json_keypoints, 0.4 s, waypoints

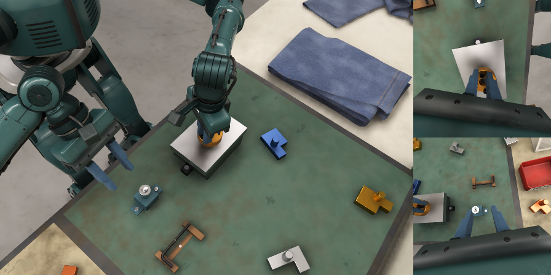R 461 -176 153, 58 7 -81, 12 -99 0, 40. L 507 37 93, 1 0 -100, -91 41 -1, 17. Base. Camera 739 -323 746, -29 46 -84, 78 62 7
{"right": {"points": [392.2, -184.8, 250.3, 457.5, -146.4, 152.6, 464.9, -205.7, 152.5]}, "left": {"points": [506.4, 37.4, 212.9, 490.4, 44.4, 92.8, 524.0, 29.4, 93.1]}, "base": [0.0, 0.0, 0.000]}

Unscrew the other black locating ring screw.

{"right": {"points": [392.4, -184.8, 250.1, 458.0, -146.4, 152.6, 465.4, -205.7, 152.6]}, "left": {"points": [505.2, 37.0, 213.5, 503.4, 54.8, 93.4, 509.6, 18.6, 93.5]}, "base": [0.5, 0.5, 0.000]}
